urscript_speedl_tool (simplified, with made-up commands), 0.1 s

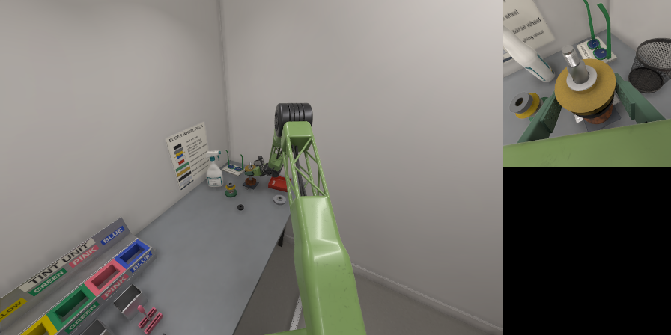R -9 728 1058, -62 50 60, 70 0 72, 82. Head -7 33. Camera 851, 0 55 83, 100 0 0

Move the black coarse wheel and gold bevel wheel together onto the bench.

speedl(in_tool([0.164, 0.001, -0.100, 0.00, 0.00, 0.00]), a=5)
rq_move(79)
set_head([0.00, 0.00])
